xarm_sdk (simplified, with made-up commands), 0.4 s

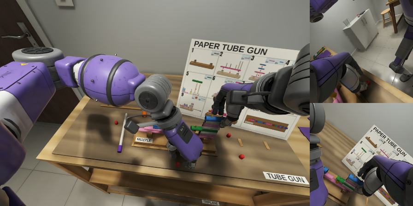R 438 -26 168, -1 -2 -100, 93 37 -1, 27, tips 15 26 124, 24 68 125, 7 68 125, -10 40 66. L 322 34 61, 0 0 -100, 15 99 0, 12, tips 15 -28 124, 15 -66 125, 6 -44 73, -10 -41 65. Base. Head 28 46. Camera 175 38 433, 61 33 -72, 47 -88 0
right.set_servo_cartesian([437.6, -25.8, 168.3, -179.2, 0.7, 111.8])
right.set_gripper_position(236)
right.move_thumb(14.9, 26.0, 124.2)
right.move_index(24.0, 67.7, 125.4)
right.move_middle(6.7, 67.5, 125.1)
right.move_ring(-9.8, 39.8, 65.8)
left.set_servo_cartesian([321.7, 34.0, 60.5, 180.0, -0.1, 171.1])
left.set_gripper_position(103)
left.move_thumb(15.4, -28.3, 123.8)
left.move_index(15.4, -66.4, 124.8)
left.move_middle(6.3, -43.5, 73.0)
left.move_ring(-10.1, -40.6, 65.4)
base.move(0.0, 0.0, 0.0)
head.move(28.1, 46.0)

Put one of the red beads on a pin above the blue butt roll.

right.set_servo_cartesian([462.8, -52.7, 188.2, -179.7, 0.7, 118.4])
right.set_gripper_position(234)
right.move_thumb(15.0, 25.9, 124.2)
right.move_index(24.0, 67.8, 125.4)
right.move_middle(6.6, 66.9, 125.1)
right.move_ring(-9.8, 39.9, 65.0)
left.set_servo_cartesian([321.7, 34.0, 51.9, 180.0, -0.1, 171.1])
left.set_gripper_position(130)
left.move_thumb(15.4, -25.3, 124.8)
left.move_index(15.4, -67.4, 125.8)
left.move_middle(6.3, -43.6, 74.0)
left.move_ring(-10.1, -40.1, 65.8)
head.move(27.9, 46.0)
